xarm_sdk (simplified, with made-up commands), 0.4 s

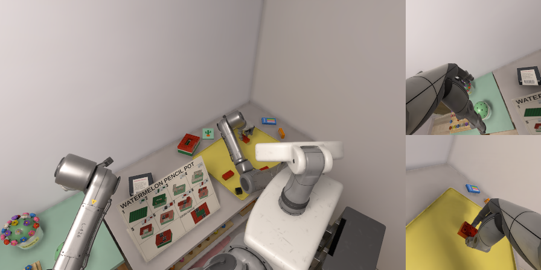R 500 -591 886, 0 0 -100, -23 -97 0, 14, tips 15 28 134, 16 70 135, 7 47 69, -11 45 61. L 606 296 1238, 0 0 -100, -100 0 0, 104, tips 9 10 133, 25 -112 135, 6 -113 135, -11 -113 131. Base. Camera 17 417 1913, 46 -57 -68, -79 -62 -1
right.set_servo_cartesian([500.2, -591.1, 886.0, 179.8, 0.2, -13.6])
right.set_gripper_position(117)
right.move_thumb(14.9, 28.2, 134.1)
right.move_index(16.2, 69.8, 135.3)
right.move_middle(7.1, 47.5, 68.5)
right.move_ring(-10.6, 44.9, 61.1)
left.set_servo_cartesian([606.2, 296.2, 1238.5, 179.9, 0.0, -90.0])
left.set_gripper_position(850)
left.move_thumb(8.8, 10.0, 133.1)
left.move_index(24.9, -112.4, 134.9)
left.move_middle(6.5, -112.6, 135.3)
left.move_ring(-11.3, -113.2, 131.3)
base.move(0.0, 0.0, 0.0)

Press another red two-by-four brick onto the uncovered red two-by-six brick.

right.set_servo_cartesian([583.9, -539.7, 892.9, 180.0, 0.0, -4.5])
right.set_gripper_position(0)
right.move_thumb(16.9, 54.2, 126.0)
right.move_index(20.0, 46.5, 126.7)
right.move_middle(7.1, 48.6, 68.0)
right.move_ring(-10.6, 45.9, 60.6)
left.set_servo_cartesian([606.6, 296.7, 1238.1, 179.9, -0.1, -90.0])
base.move(0.1, 0.0, 0.0)
